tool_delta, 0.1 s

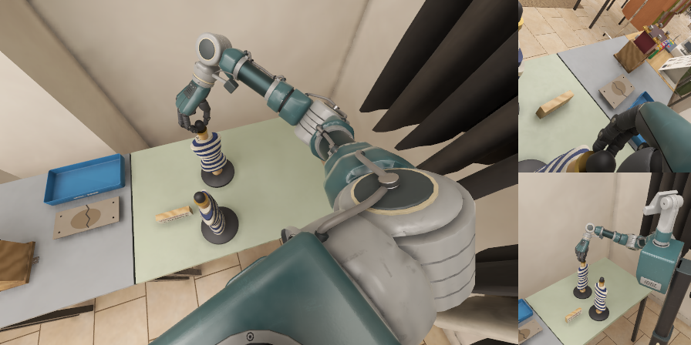R -187 521 429, -1 100 1, -81 0 -59, 24, tips 15 27 124, 24 66 125, 6 66 125, -10 40 66, -21 39 59. Base. Head -34 63. Camera 853, 0 89 45, 100 0 0

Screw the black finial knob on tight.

R500500500500500490496t500506499i499499500m500498499r500500499l500500500 B500500500
